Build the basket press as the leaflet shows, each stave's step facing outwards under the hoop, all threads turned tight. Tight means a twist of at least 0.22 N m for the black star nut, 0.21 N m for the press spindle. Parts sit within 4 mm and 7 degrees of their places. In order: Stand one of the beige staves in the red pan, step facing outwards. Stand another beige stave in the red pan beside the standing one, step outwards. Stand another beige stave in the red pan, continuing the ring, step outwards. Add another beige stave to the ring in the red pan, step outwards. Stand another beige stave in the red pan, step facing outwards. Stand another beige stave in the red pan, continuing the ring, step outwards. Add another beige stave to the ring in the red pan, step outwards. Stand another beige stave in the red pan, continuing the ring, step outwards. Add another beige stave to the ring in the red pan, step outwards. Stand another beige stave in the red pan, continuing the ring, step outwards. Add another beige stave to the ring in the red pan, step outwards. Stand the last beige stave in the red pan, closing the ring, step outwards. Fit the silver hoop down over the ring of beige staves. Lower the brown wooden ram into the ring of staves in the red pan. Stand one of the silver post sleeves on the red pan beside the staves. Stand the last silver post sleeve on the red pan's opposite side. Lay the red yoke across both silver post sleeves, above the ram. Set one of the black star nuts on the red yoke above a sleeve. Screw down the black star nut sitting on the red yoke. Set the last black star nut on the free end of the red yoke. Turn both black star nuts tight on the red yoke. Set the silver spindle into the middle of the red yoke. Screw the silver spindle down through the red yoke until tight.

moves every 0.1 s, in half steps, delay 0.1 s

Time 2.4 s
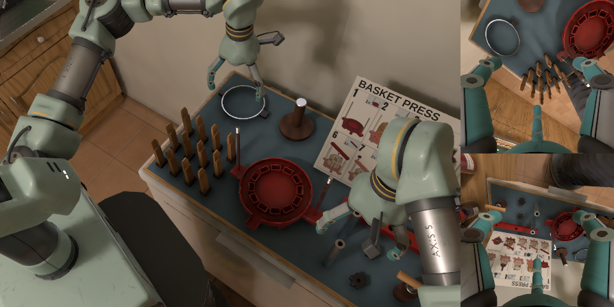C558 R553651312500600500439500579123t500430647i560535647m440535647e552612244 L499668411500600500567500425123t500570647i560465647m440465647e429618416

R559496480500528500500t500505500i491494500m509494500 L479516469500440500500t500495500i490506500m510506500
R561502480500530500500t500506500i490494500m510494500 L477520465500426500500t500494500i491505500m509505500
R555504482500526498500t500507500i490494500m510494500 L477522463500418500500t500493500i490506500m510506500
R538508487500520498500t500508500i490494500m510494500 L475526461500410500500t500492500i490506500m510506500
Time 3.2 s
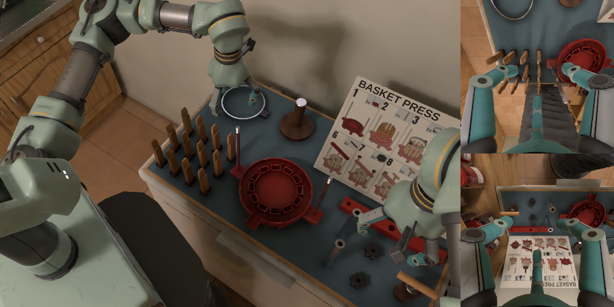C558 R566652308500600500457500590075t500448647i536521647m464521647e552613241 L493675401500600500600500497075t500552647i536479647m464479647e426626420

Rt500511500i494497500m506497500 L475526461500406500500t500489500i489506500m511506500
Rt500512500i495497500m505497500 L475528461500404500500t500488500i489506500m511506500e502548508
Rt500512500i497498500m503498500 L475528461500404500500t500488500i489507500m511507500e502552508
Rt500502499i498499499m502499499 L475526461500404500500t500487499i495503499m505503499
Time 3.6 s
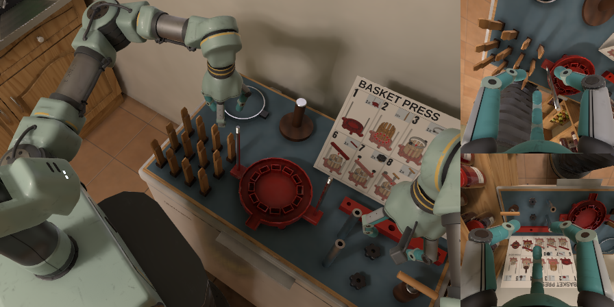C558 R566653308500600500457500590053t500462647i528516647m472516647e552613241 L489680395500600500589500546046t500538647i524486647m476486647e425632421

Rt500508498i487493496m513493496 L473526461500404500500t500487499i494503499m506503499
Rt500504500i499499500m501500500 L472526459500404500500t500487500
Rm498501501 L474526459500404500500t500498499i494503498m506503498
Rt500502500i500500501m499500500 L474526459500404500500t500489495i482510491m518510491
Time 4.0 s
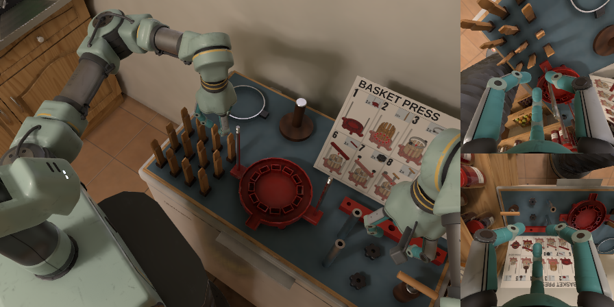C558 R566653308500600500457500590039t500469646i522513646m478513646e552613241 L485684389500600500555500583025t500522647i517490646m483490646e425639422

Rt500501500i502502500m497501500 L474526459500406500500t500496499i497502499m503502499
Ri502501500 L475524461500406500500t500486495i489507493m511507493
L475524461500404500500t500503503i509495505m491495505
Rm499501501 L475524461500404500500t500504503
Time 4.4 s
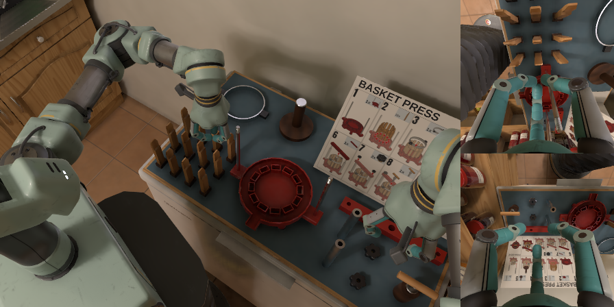C558 R566653307500600500457500590043t500470646i525514646m475514646e552613241 L482688383500600500508500600003t500513643i507496641m493496641e426647422

L474526459500404500500e508544498
L474526459500406498500e508532496
L477528461500406498500e510530494
L477526465500412500500e504526498
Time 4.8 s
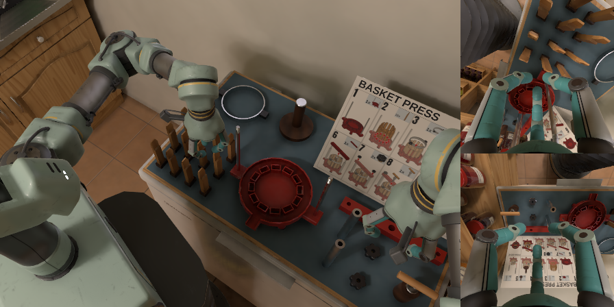C558 R566653308500600500457500590044t500470646i526515646m474515647e552613241 L478693377500600500459500591021t500519647i516491647m484491647e428653422

L479528467498418500500e508528494
L481528469498432500500
L481530471500448500500
L485528479500466500500
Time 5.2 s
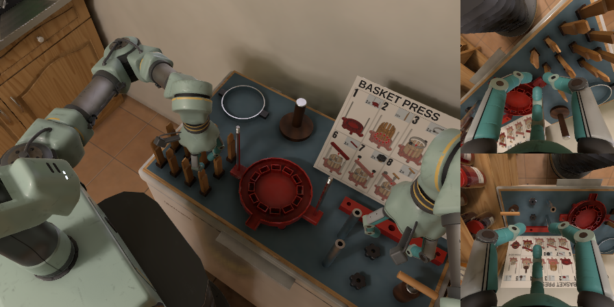C558 R566653307500600500457500590044t500470646i526515646m474515647e552613241 L475698372500600500423500564022t500519647i516491647m484491647e429659421

L489522486
hold
L496506496
hold
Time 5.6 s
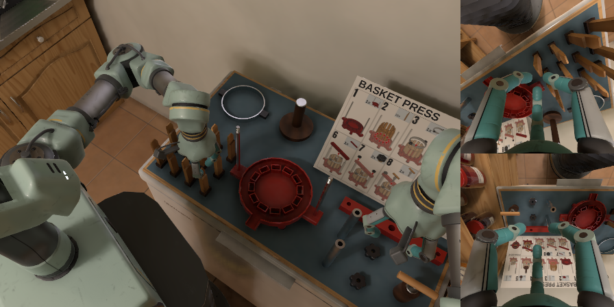C558 R566653307500600500457500590044t500470646i526515646m474515647e552613241 L474701370500600500418500558022t500519647i516491647m484491647e430662420

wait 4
R494496498 L496496500
hold
hold
L496496498
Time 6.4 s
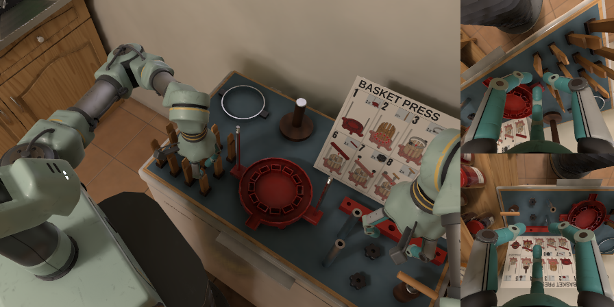C558 R566653307500600500457500590044t500470646i526515646m474515647e552613241 L474701370500600500418500558022t500519647i516491647m484491647e429662420

hold
hold
Lt500507500i497502500m503501500
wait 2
Lm501501500
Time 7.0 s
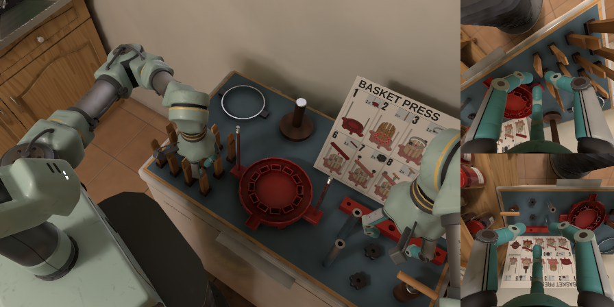C558 R566652307500600500457500590044t500470646i526515646m474515647e552613241 L473701370500600500418500558022t500525647i514492647m486492647e429662420

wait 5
L500508500
L502520500500498500500
L502540500
L502554500
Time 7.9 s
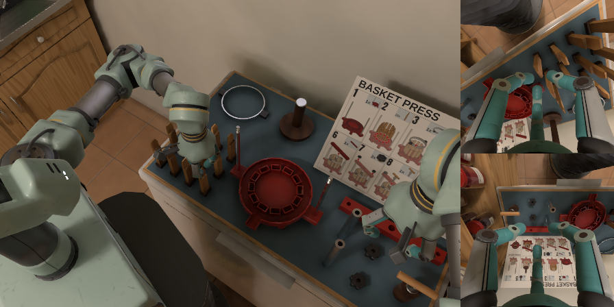C558 R566652307500600500457500590044t500470646i526515646m474515647e552613241 L474703370500600500418500557022t500526647i513493647m487492647e429664420

L500554500
L498546500
L498528500
L498514498
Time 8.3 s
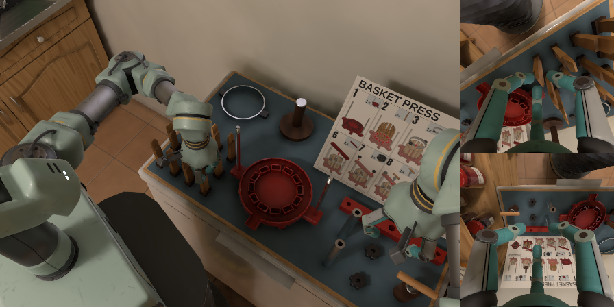C558 R566652307500600500457500590044t500470646i526515646m474515647e552613241 L474711370500600500418500557022t500526647i513493647m487492647e428669419

hold
hold
hold
hold
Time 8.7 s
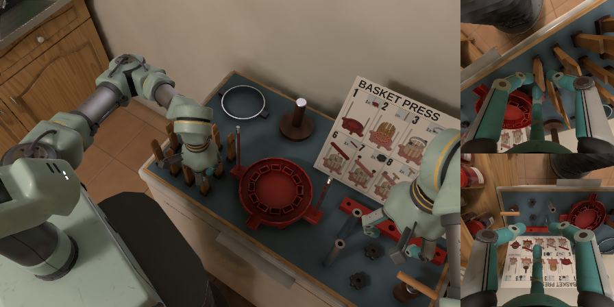C558 R566652307500600500457500590044t500470646i526515646m474515647e552613241 L474712370500600500418500557022t500526647i513493647m487492647e428669419

Lt500494501i496502500m504502500
Lt500491499
Lt500490498i496502500m504502500
Lt500489497i496502499m504503499
Lt500490498i497502500
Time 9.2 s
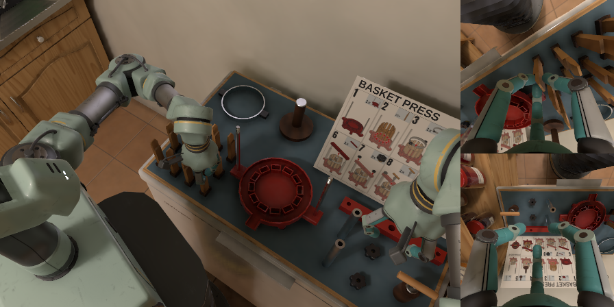C558 R566652307500600500457500590044t500470646i526515646m474515647e552613241 L474712370500600500418500557010t500517646i509495647m490494647e428669419

Lt500491498m503502499
Lt500491498i496504499m505504499
Lt500491497i495506497m504505499
Lt500490497i495509496m503507499
Li495511495m504509497
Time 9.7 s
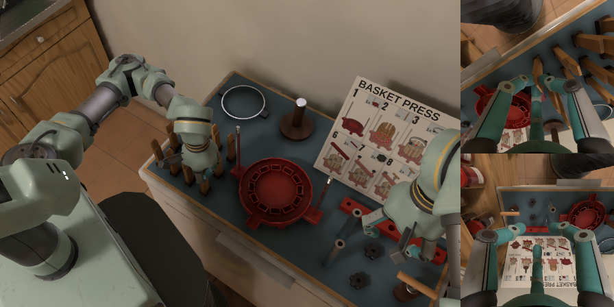C558 R566652307500600500457500590044t500470646i526515646m474515647e552613241 L474712370500600500418500557005t500512647i508493648m492493648e428669419

Lm504511495
hold
hold
L498486500
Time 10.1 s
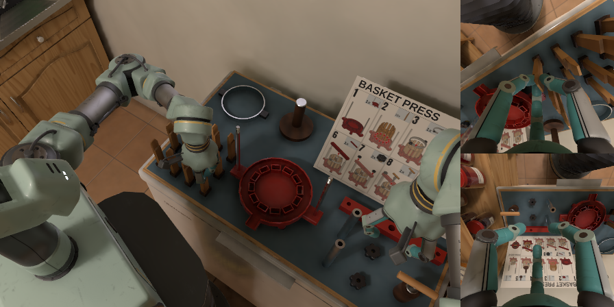C558 R566652307500600500457500590044t500470646i526515646m474515647e552613241 L474712370500600500418500557005t500513648i508495648m493495648e428669419

L500468500
L512438498
L530414491
L567402483
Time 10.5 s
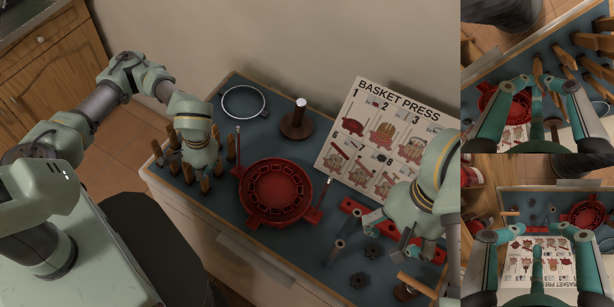C558 R566652307500600500457500590044t500470646i526515646m474515647e552613241 L475707370500600500418500557005t500513648i507495647m493495647e429667419

L603402474
L635412467
L651424462
L661438462
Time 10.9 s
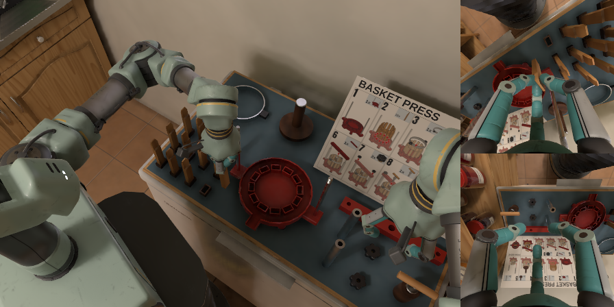C558 R566652307500600500457500590044t500470646i526515646m474515647e552613241 L491693366499600500418500557005t500513648i507495647m493495647e442656415

L665452462500500498500
L667472462
R494496500 L663492464
L643514469
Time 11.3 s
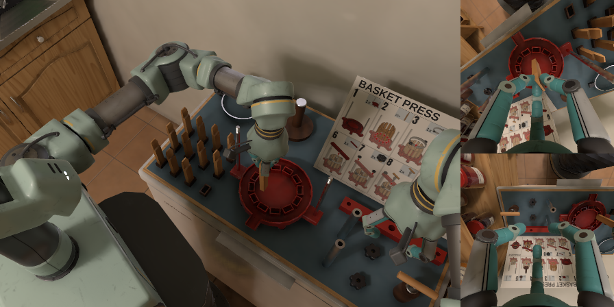C558 R566652307500600500457500590044t500470646i526515646m474515647e552613241 L520686359499600500418499557005t500513648i507495647m493495647e465645399

L615532476
L575542485
L540542493
L514530499
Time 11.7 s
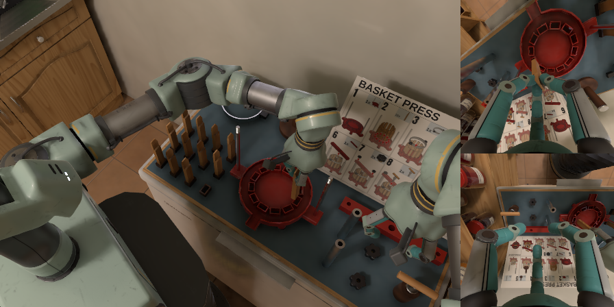C558 R566652307500600500457500590044t500470646i526515646m474515647e552613241 L535691356499600500418499557005t500513648i507495647m493495647e473645389

hold
hold
hold
hold
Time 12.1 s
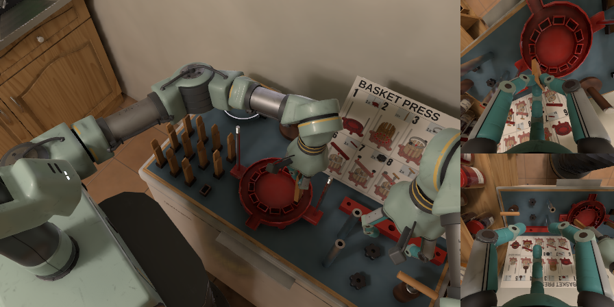C558 R566652307500600500457500590044t500470646i526515646m474515647e552613241 L536694356500600500418500557005t500513648i507495647m493495647e474648388

hold
hold
L498502498502500502500
L500506496
L502508494504502504500
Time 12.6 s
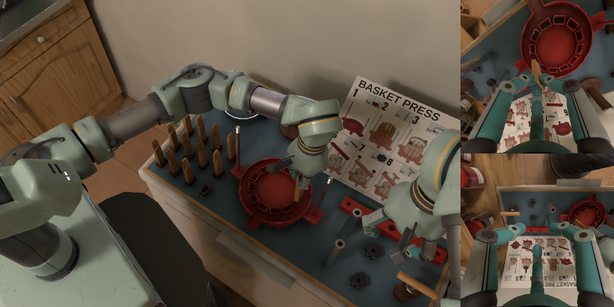C558 R566652307500600500457500590044t500470646i526515646m474515647e552613241 L536694356500600500418500557005t500513648i507495647m493495647e475648387

L502508494504502506500
L500510496
L498510498
L496510500
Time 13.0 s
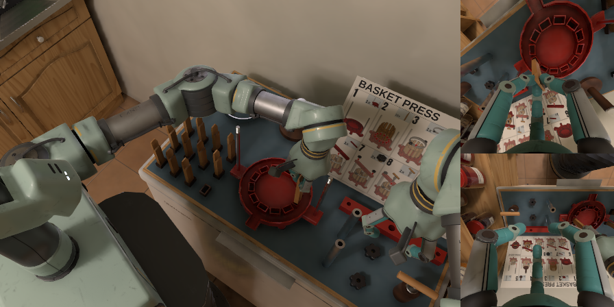C558 R566652307500600500457500590044t500470646i526515646m474515647e552613241 L537696355497600502418496558005t500513648i507495647m493495647e476648385

L496510500
L498510498500500498500
L500510498498500496500
L502510496498500494500
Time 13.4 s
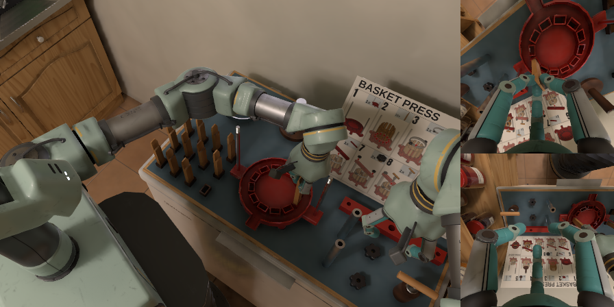C558 R566652307500600500457500590044t500470646i526515646m474515647e552613241 L537698355497600502418496558005t500513648i507495647m493495647e476649385

L502510498496500494500
L500510498
L498510500498500496500
hold
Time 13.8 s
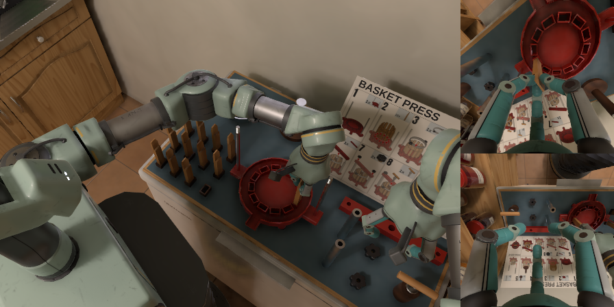C558 R566652307500600500457500590044t500470646i526515646m474515647e552613241 L538700355499600501418499558005t500513648i507495647m493495647e476652386

hold
hold
hold
Lt500505499i504498500m496498500
hold
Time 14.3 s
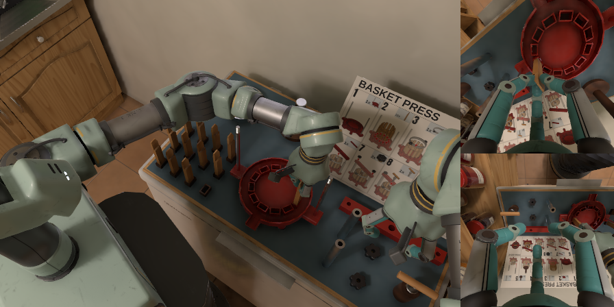C558 R566652307500600500457500590044t500470646i526515646m474515647e552613241 L538701355500600500418500558005t500513648i507495647m493495647e475652386

Lt500505499m496498500
Lt500506499i505497500m495497500
Lt500506499i503498500m497498500
Lt500508500i502499500m498499500
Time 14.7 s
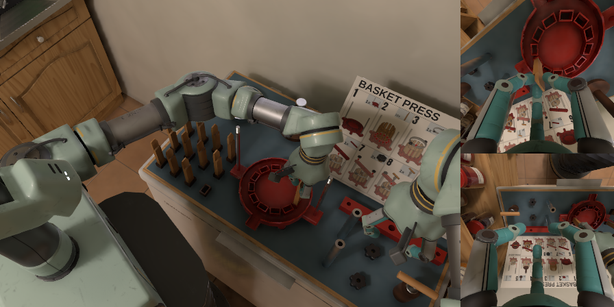C558 R566652307500600500457500590044t500470646i526515646m474515647e552613241 L538701355500600500418500558015t500520647i511493647m488493647e475652386

Lt500505500
hold
hold
hold
L496482498
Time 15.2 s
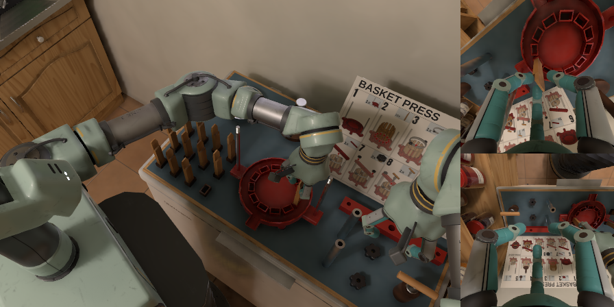C558 R566652307500600500457500590044t500470646i526515646m474515647e552613241 L538701355500600500418500558023t500527646i513492647m487492647e475652386

L494464500500504500500
L484432501500524500500
L468412505500550500500
L434414512500588500500e464440545
